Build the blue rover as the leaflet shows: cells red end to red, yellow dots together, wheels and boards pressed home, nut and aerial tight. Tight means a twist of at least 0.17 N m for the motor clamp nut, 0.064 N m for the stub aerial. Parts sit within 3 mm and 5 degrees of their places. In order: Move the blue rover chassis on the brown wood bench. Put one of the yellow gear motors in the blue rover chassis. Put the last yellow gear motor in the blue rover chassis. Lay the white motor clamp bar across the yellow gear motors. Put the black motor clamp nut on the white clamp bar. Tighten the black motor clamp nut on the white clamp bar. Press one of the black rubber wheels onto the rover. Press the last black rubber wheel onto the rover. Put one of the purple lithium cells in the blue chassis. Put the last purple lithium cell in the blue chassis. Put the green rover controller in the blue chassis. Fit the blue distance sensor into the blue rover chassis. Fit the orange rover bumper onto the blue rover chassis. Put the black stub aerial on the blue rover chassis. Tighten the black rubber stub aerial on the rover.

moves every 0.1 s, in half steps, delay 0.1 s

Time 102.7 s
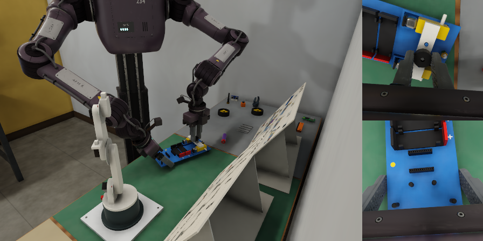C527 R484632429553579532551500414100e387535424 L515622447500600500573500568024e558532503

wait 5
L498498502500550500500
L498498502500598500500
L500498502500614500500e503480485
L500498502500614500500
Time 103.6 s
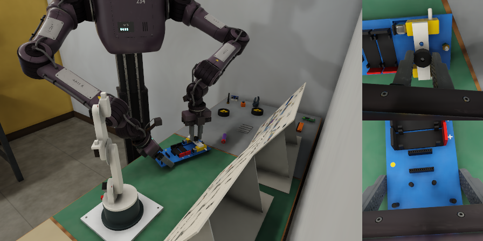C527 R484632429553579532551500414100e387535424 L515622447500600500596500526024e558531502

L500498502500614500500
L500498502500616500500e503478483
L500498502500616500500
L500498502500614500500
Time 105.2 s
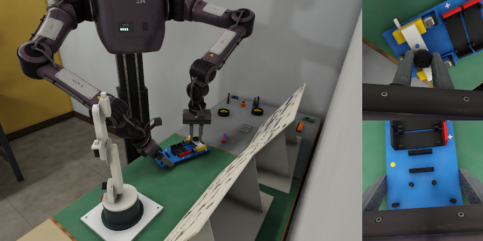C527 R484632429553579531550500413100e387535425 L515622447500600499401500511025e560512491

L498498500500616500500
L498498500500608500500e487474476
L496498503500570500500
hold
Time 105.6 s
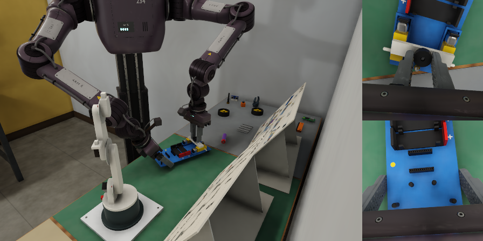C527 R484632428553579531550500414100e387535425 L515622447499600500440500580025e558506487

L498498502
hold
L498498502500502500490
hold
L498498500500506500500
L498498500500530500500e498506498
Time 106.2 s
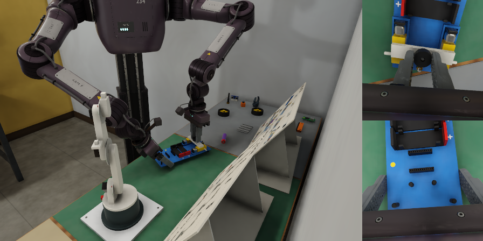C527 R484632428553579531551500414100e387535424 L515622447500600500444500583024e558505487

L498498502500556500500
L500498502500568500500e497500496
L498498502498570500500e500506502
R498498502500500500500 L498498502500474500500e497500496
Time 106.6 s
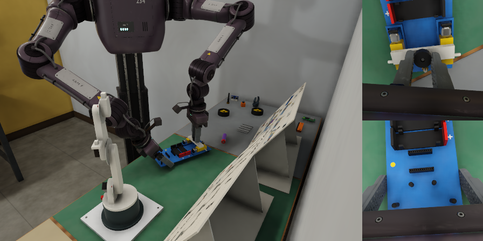C527 R484632429553579531550500413100e387535425 L515622447499600500475500597023e558505487

hold
R500498500
hold
hold
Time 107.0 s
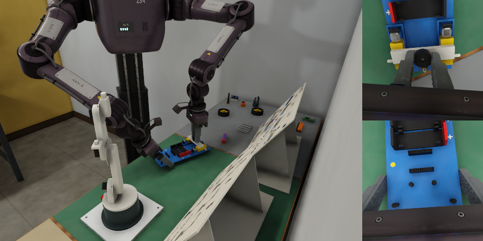C527 R484632429553579532551500414100e387535424 L515622447499600500465500594023e558505486

L500498500498536500500e500506502
L498498500498576500500
L497498505500596500500
L497498505500592500500
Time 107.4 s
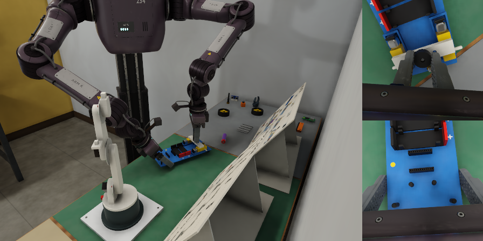C527 R484632429554579531549500413100e386535425 L515622446499600499500501600024e558505487

L497498505500558500500
hold
hold
L500498502500502500500
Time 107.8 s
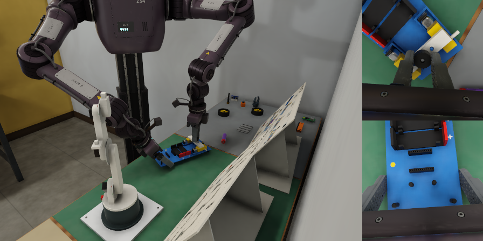C527 R484632429553579531550500413100e387535425 L515622447499600500534501594023e556502484

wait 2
L500498502500504498500
L499498504500506498510
L499498504500504500508
hold
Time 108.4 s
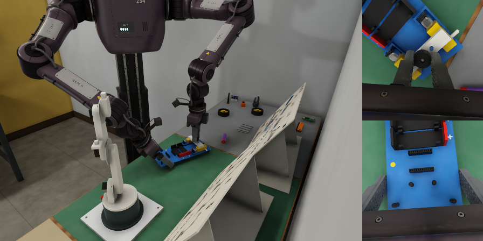C527 R485632429553579531550500413100e387535425 L515622447499600500536500593023e556502484

hold
hold
hold
hold
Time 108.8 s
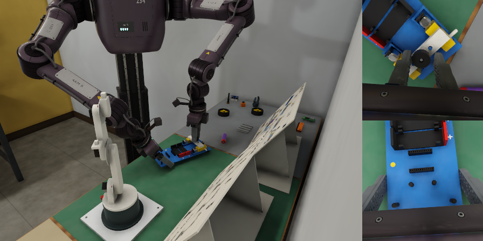C527 R484632429553579531550500414100e387535425 L515622447499600500536500593031e556502484

hold
L498476500
L500452502502496498500
L505452507505476495500
L511462514507456493540
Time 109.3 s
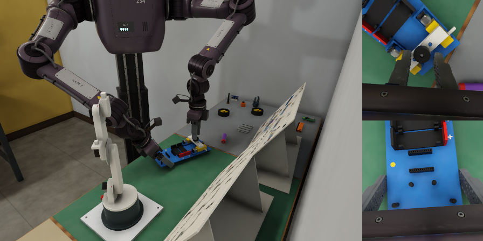C527 R484632429553579531550500414100e387535425 L515617447500600500535500594031e557499485

L521476524508442488540
L531488533510434486540
L539496541509430484540
L543496545507430482540
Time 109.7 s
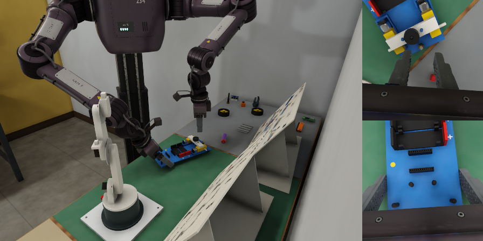C527 R484632429553579531550500413100e387535425 L520611452506600508494493600031e559498487

L548498550504432481536
L551498553504432479500
L551500555501432475500
L553500555501432475500
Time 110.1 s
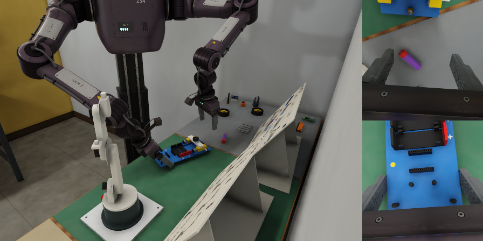C527 R484632429553579531550500413100e387535425 L531611462514598517443494582080e563500493

L556502556499434474500
L556502558499434472500
L556502558498434470500
L558504558496436468500e510500522
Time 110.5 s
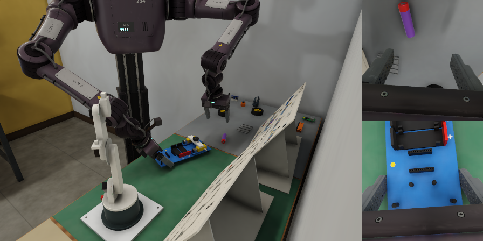C527 R484632429553579531550500413100e387535425 L543611475522594526410509543080e566502501

L558504560494438467500
L558504560494438467500
L558504560491438465500
L558504560491440463500
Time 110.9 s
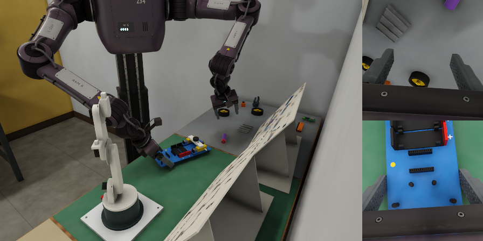C527 R484632429553579531550500413100e387535425 L556613488529589535406533495080e569503507

L558504560489440461500
L556506560488442460500
L556506560488444458500
L558504560486444458500
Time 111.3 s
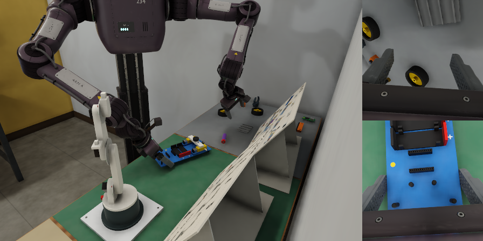C527 R484632429553579531550500413100e387535425 L570614501536583543432555452080e570505515

L556506558483446456500
L556506556483448454500e500510510
L554506557483448452500e499510506
L554506557481450453500e500510510
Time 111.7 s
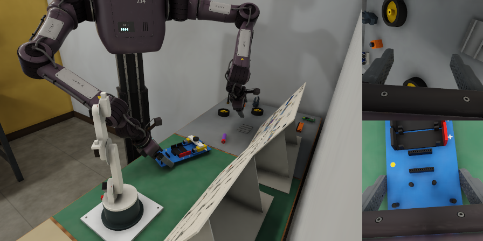C527 R485632429553579531550500413100e387535425 L583616514543575551479563425080e571507520

L551508555480452451500
L549508552478454451500
L546508548478456449500
L544508547478456447500
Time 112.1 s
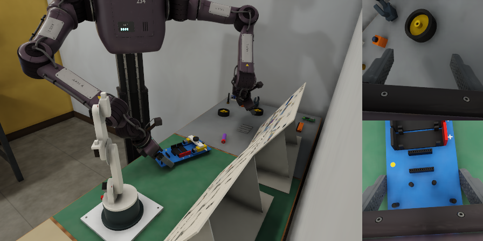C527 R485632429553579531550500413100e387535425 L595618526548566557530549418080e571509523

L538510539476458448500
L531510533476462450500
L519508523482472459500
L509504515486480472500
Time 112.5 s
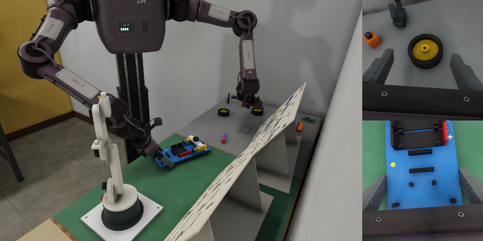C527 R485632429553579531550500413100e387535425 L604621535553556563569515429080e570515522

L501500506493490485500
hold
L498498500
hold
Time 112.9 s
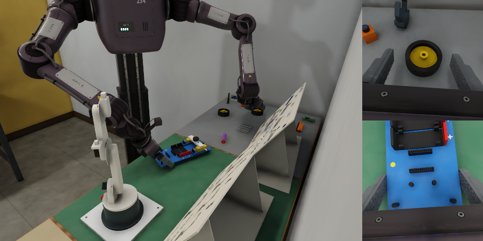C527 R485632429553579531550500413100e387535425 L606622537555553565576501435080e569517521

L498500502
L505512505498500500500
L510526510
L513534514500498498500
L513534516
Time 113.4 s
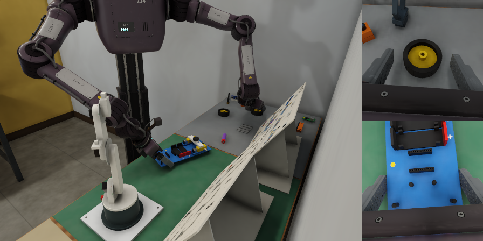C527 R484632429553579531550500413100e387535425 L607625538554553565576501435080e568519520

L511530514
L509522513
L503512507
hold
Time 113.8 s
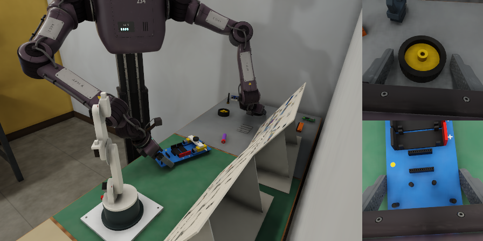C527 R485632429553579531550500413100e387535425 L610632541554553565577500436080e566525518

hold
L498498502498500500474
L498498502
L498496502500500500500
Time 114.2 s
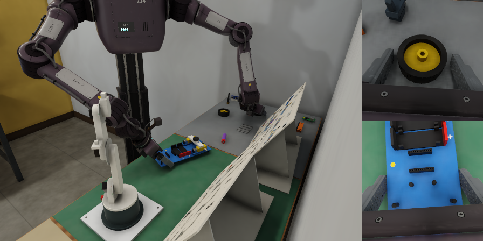C527 R485632429553579531550500413100e387535425 L611633541554553565577500436080e566525518

hold
L496498501
hold
hold
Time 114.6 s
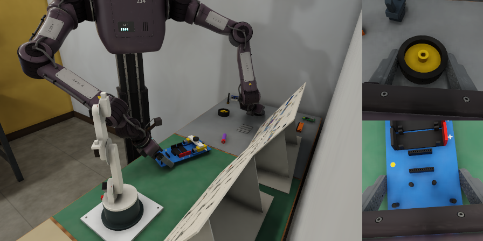C527 R485632429553579531550500413100e387535425 L611633541554553565577500436064e566525518

hold
R498498500500500500511
hold
hold
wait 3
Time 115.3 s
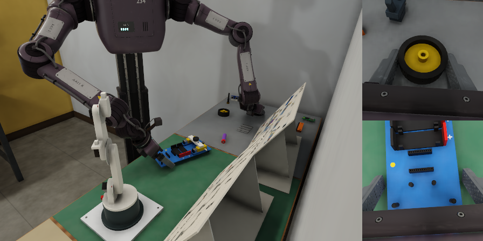C527 R485632428553579531550500413110e387535425 L610633541554553565577500436064e566525518

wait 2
R496474503 L498476500
R501450504 L495454497496500499500
R521446516501500496500 L482444479477494498500
R543456531505500493500 L466446452458488496500
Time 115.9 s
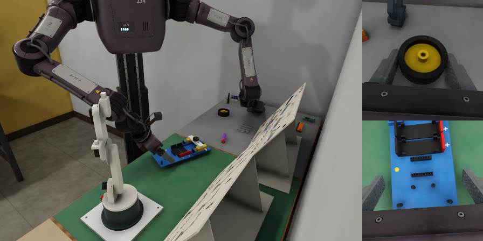C527 R486625429554579531550500413110e385532423 L610627540554555563577498436064e568521521

R549478533504502491500 L451458428450484495500
R541500525503502493500 L440472412453484497500
R521506514 L436480402455484500500
R505500503502500498500 L434486401458482502500
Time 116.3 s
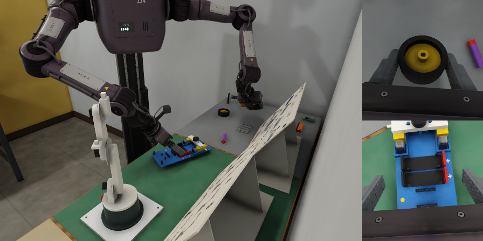C527 R495622435557575533549500413110e389534424 L599619523549574545583475451064e572508535

L432490403460482502500
L432492403462484501500
L432494403462484503500
L433496405462482505500
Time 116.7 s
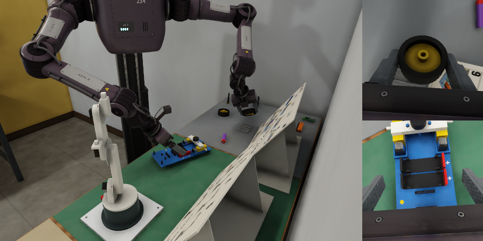C527 R495622435558574533549501413110e389534424 L584617501544586527589464472064e572507535

L433498405463482507500
L433498405465482509500e499504465
L431500405465482509500
L430500403463482509500
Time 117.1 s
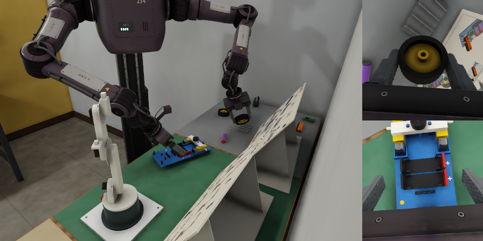C527 R496622435558574533549501413110e389534424 L570617479536593507593464495064e572508529

L429502406463480511500
L429504406464480513500
L429506408464480515500e493514463
L429508408464480515500
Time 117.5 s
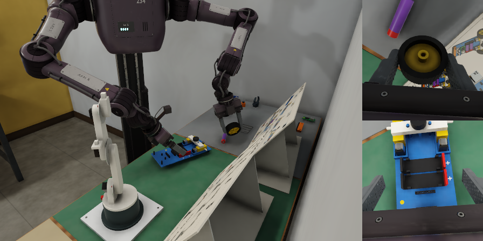C527 R496622435558574533549501413110e389534424 L555618458528595486595474519064e571511522

L427510408463480517500
L426514412461480520500
L428520420460478524500
L430526430458478526500e485536485
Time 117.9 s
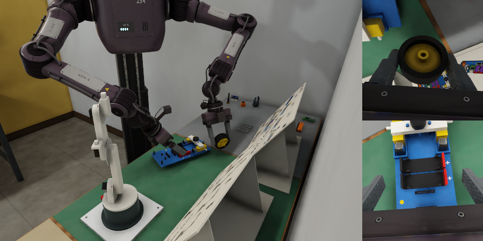C527 R495622435558574533549501413110e389534424 L539621437519591464592496539064e568517515

L445528460466482523500
L465526486475486517500
L486514501485492509500
L497504505
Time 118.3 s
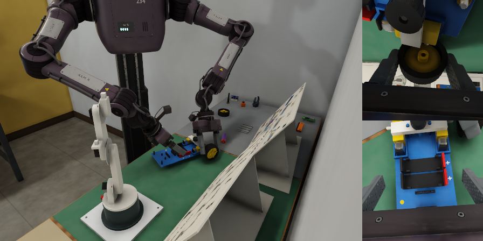C527 R495622435558574533549501413110e389534424 L528627429512583446585520549064e565524514

hold
L500500502
R500502502
R509512506
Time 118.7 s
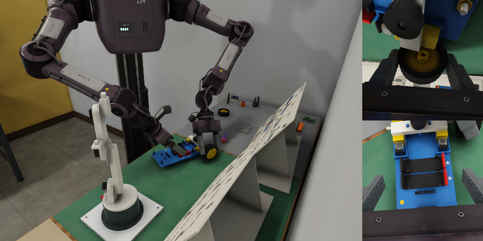C527 R496622435558574533549501413110e389534424 L529627429511583445585521549064e565524514

R519524513500498500500
R523532516
R525532515498498498500
R523528514
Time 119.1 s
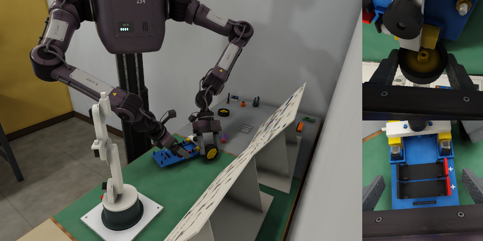C527 R500628438558574534550501414110e395537426 L529627430511583445585521549064e565524514

R517522513
R506512509
hold
R498498500
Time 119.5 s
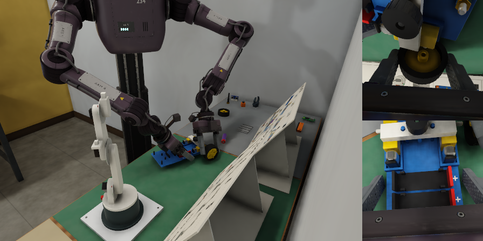C527 R504632440558574534551500414110e400540428 L529627430511583445585521549064e565524515

R498498500500500500475
hold
hold
hold
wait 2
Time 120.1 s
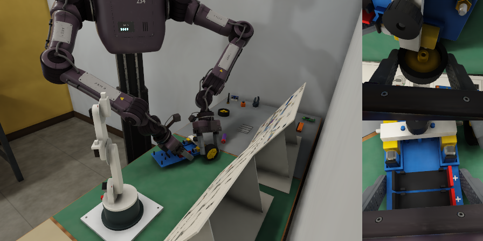C527 R504632440558574534551500414100e400540428 L529627430511583445585521549064e565524514

hold
hold
R498494502 L497498505
R498490502 L496498509
L496500509
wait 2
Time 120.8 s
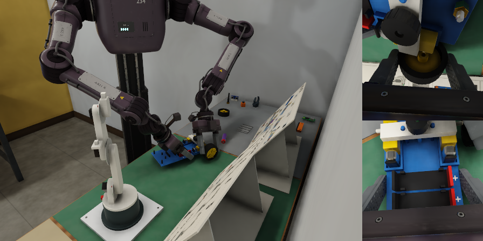C527 R504631440558575534551500414099e400540428 L528628431511583445585521549064e566524515

hold
hold
hold
L496496501
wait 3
